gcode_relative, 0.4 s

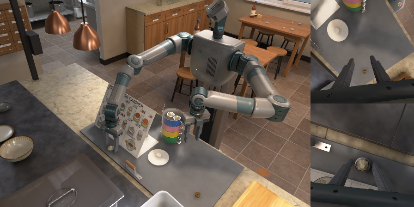R 814 -143 35, 11 2 -99, 17 -99 0, 61. L 604 262 249, 0 0 -100, -87 50 0, 49. Base. Camera 1393 709 1102, -60 -54 -59, -69 72 4

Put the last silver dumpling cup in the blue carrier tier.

T1 G91 G1 X0.1 Y-0.3 Z-0.3
